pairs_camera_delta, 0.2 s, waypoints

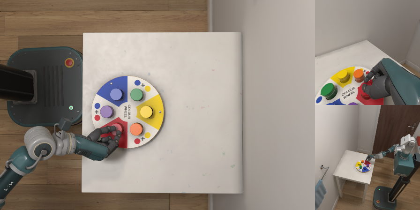R -127 80 977, 50 -44 74, 70 72 -4, 0, tips 14 37 124, 16 57 126, 6 44 74, -10 40 66, -22 39 60. Camera 1052, -3 -3 -100

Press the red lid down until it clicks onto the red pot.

position x=-2 y=+0 z=+22 rotation rx=+0.0 ry=-0.1 rz=-0.1 thumb thumb_x=+0 thumb_y=+0 thumb_z=+0 index index_x=+0 index_y=+0 index_z=+0 middle middle_x=+0 middle_y=+0 middle_z=-1 ring ring_x=+0 ring_y=+0 ring_z=+0 little little_x=+0 little_y=+0 little_z=+0
